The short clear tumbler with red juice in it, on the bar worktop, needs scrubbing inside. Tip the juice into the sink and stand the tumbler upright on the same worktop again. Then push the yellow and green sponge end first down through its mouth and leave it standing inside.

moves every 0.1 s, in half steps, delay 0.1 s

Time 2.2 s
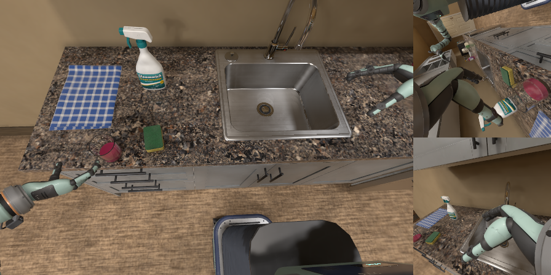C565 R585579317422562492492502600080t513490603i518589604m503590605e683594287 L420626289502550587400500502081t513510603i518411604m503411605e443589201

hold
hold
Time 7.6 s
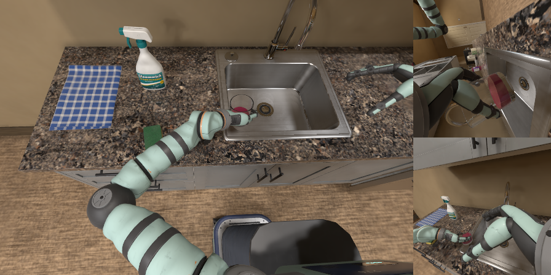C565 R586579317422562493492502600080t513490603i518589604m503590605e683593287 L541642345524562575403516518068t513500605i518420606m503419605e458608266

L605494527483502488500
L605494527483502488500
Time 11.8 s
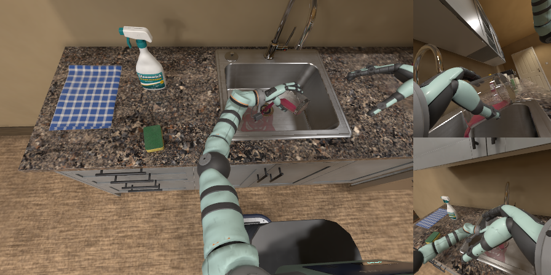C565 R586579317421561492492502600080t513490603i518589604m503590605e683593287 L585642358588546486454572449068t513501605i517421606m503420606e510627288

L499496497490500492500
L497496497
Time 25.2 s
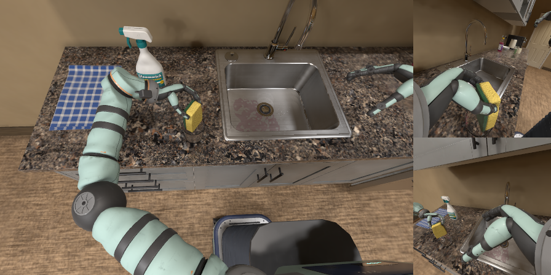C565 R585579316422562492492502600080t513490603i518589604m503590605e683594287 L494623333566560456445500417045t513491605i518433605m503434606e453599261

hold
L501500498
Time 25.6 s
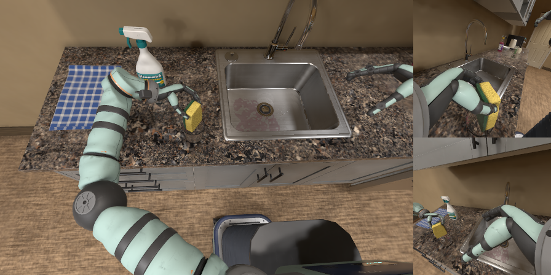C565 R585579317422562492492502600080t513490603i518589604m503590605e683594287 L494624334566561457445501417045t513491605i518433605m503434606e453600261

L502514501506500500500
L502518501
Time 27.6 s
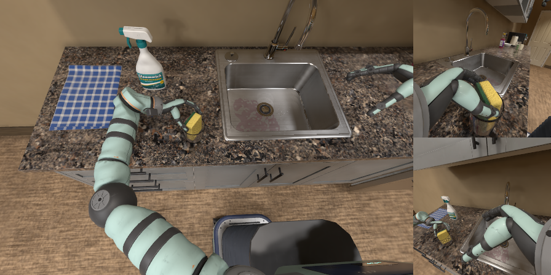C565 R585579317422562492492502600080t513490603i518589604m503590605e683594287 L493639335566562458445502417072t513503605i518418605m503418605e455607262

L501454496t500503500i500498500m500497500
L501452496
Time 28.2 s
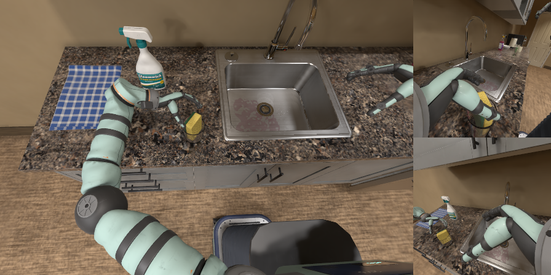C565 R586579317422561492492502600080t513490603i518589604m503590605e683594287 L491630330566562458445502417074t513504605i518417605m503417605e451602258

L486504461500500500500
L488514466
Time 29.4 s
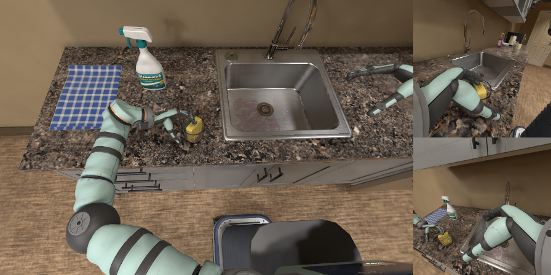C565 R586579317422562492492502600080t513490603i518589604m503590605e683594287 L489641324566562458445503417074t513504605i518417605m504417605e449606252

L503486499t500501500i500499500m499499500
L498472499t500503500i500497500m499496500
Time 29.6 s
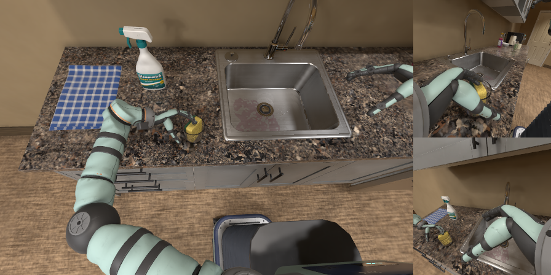C565 R585579317422562492492502600080t513490603i518589604m503590605e683594287 L489640324566562458445502417076t513505605i518416605m503417605e449605252

L490450505t500505499i500496499m499493499
L482432511t500503500i500498500m500496500
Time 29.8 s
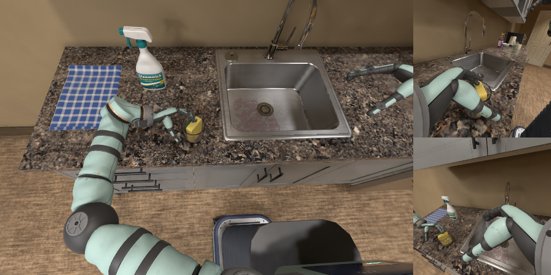C565 R585579317422562492492502600080t513490603i518589604m503590605e683594287 L487634325566562458445502417081t513508604i518414605m503412605e449603252

L473424516t500504499i500498499m500496500
L468426519
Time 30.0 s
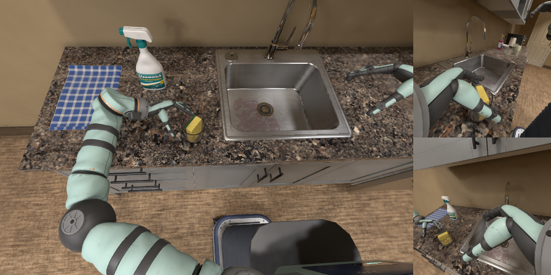C565 R585579317422562492492502600080t513490603i518589604m503590605e683594287 L484628327566562458445502417081t513509604i518414605m503411605e449599254

L473442516i500497499m500499500
L482462511
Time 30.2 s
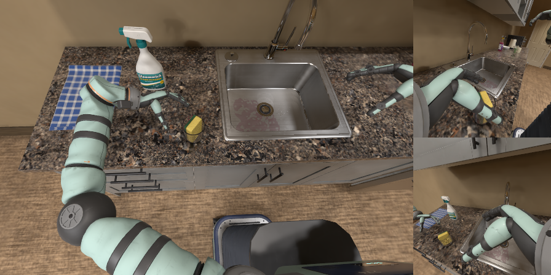C565 R585579317422562492492502600080t513490603i518589604m503590605e683594287 L480620329566562458445502416081t513511603i518411604m503410605e450596257

L492480504
hold
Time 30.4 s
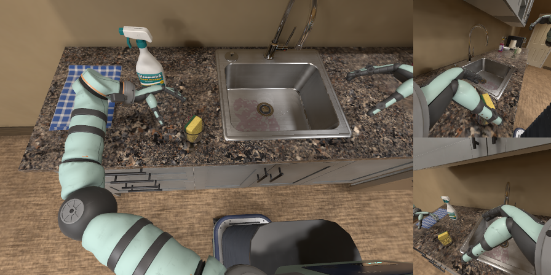C565 R585579317422562492492502600080t513490603i518589604m503590605e683594287 L479619330566562458445502416081t513511603i518410604m503410605e451595258

hold
hold
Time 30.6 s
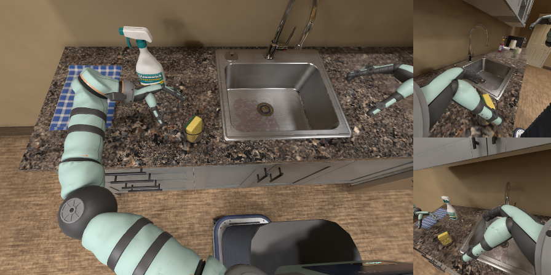C565 R585579317422562492492502600080t513490603i518589604m503590605e683594287 L480619330566562458445502417081t513511603i518411604m503410605e451595258

hold
hold
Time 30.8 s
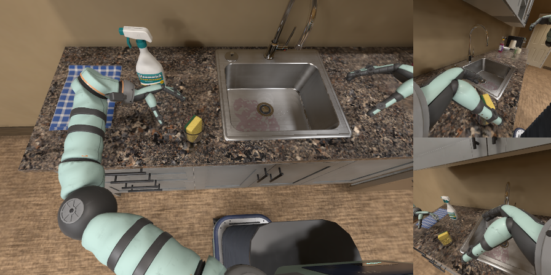C565 R585579317422562492492502600080t513490603i518589604m503590605e683594287 L480619330566562458445502417081t513511603i518411604m503410605e451595258

hold
hold
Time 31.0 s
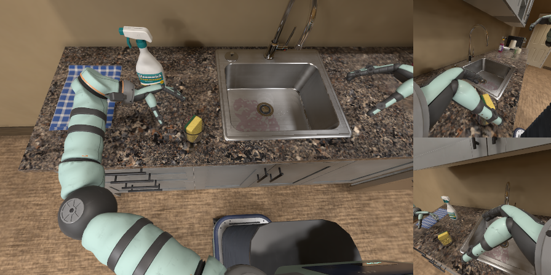C565 R585579317422562492492502600080t513490603i518589604m503590605e683594287 L480619330566562458445502417081t513511603i518411604m503410605e451595258

hold
hold
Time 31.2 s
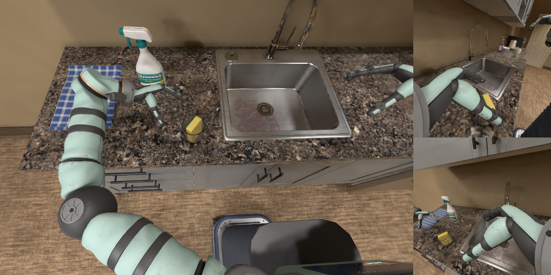C565 R585579317422562492492502600080t513490603i518589604m503590605e683594287 L480619330566562458445502417081t513511603i518411604m503410605e451595258

hold
hold
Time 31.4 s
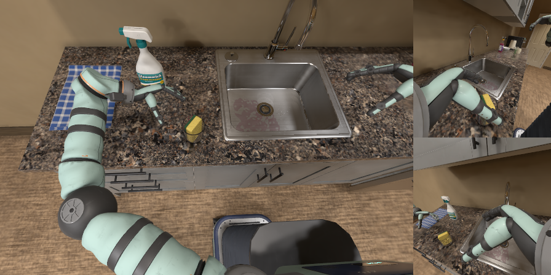C565 R585579317422562492492502600080t513490603i518589604m503590605e683594287 L480619330566562458445502417081t513511603i518411604m503410605e451595258

hold
hold
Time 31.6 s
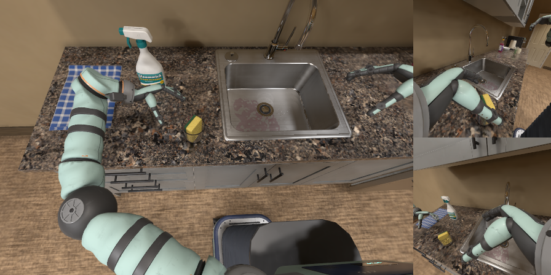C565 R585579317422562492492502600080t513490603i518589604m503590605e683594287 L480619330566562458445502417081t513511603i518411604m503410605e451595258

hold
hold
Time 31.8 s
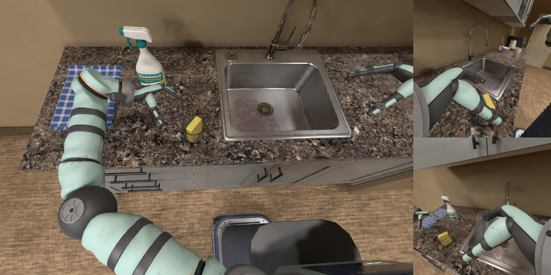C565 R585579317422562492492502600080t513490603i518589604m503590605e683594287 L480619330566562458445502417081t513511603i518411604m503410605e451595258

done
